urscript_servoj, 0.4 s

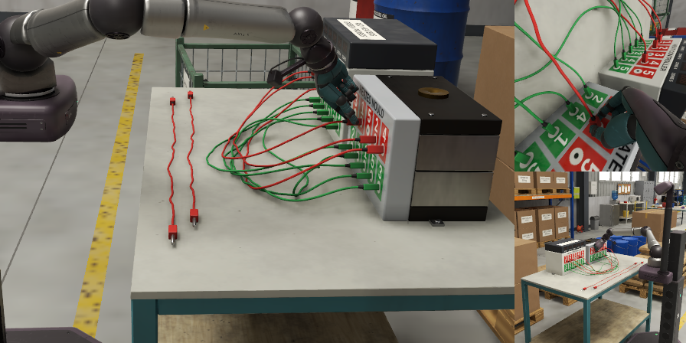R joints 50 71 74 65 -46 48 -107, 741 -137 132, 66 -26 -71, 2 94 -34, 1, tips 19 36 124, 17 59 126, 7 45 63, -10 43 56, -22 42 51. Torso joints 679. Base. Camera 358 -1601 574, 12 93 -36, 99 -11 5
servoj([0.8683, 1.2362, 1.2874, 1.1277, -0.8074, 0.8453, -1.8675])
rq_move(253)
set_thumb([0.019, 0.036, 0.124])
set_index([0.017, 0.059, 0.126])
set_middle([0.007, 0.045, 0.063])
set_ring([-0.010, 0.043, 0.056])
set_little([-0.022, 0.042, 0.051])
set_torso([0.679])
set_base([0.000, 0.000, 0.0000])

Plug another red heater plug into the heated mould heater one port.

servoj([0.8843, 1.2421, 1.3017, 1.1539, -0.8376, 0.8216, -1.8482])
rq_move(255)
set_thumb([0.020, 0.069, 0.107])
set_index([0.023, 0.023, 0.107])
set_middle([0.007, 0.045, 0.062])
set_ring([-0.010, 0.044, 0.055])
set_little([-0.021, 0.041, 0.051])
set_base([0.000, 0.000, 0.0002])
